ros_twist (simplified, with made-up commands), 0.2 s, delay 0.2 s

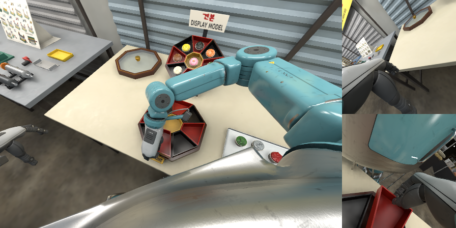R 258 -11 83, 4 -6 -100, -73 68 -7, 0, tips 15 41 125, 22 53 126, 4 55 125. L 407 391 102, 0 0 -100, -100 5 0, 96, tips 15 12 123, 21 -105 124, 4 -105 125. Base. Head -19 57. Camera 124 -22 529, 51 -17 -84, -32 -95 0

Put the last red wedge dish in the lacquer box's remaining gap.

right_twist: {linear: {x: 0.034, y: -0.031, z: -0.027}, angular: {x: 0.00, y: 0.00, z: 0.00}}
right_gripper: {position: 0.000}
right_thumb: {thumb_x: 0.000, thumb_y: 0.000, thumb_z: 0.000}
right_index: {index_x: 0.000, index_y: 0.000, index_z: 0.000}
right_middle: {middle_x: 0.000, middle_y: 0.000, middle_z: 0.000}
left_twist: {linear: {x: 0.000, y: 0.000, z: 0.000}, angular: {x: 0.00, y: 0.00, z: 0.00}}
left_gripper: {position: 0.096}
left_thumb: {thumb_x: 0.000, thumb_y: 0.000, thumb_z: 0.000}
left_index: {index_x: 0.000, index_y: 0.000, index_z: 0.000}
left_middle: {middle_x: 0.000, middle_y: 0.000, middle_z: 0.000}
cmd_vel: {linear: {x: 0.000, y: 0.000}, angular: {z: 0.00}}
head: {pan: 0.00, tilt: 0.00}
